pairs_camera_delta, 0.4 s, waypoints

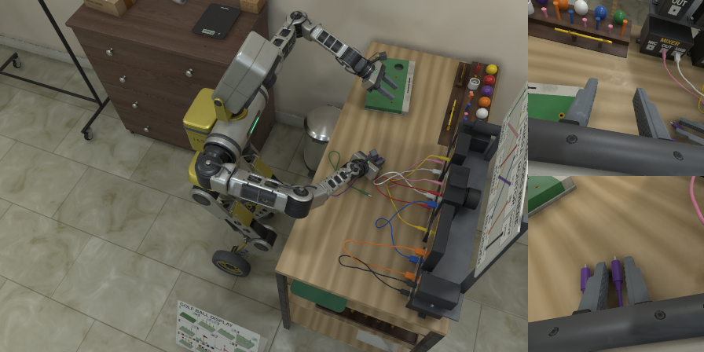R 445 -64 1725, 70 -25 67, 65 62 -44, 21. L 486 -320 1684, 80 54 27, -38 80 -47, 45. Base. Camera 2292, -7 -53 -84

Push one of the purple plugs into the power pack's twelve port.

R: position x=+0 y=+1 z=+2 rotation rx=+0.0 ry=+0.1 rz=+0.0 grip=-21 | L: position x=+0 y=+0 z=+0 | base forward=+0 left=+0 turn_left=+0.0
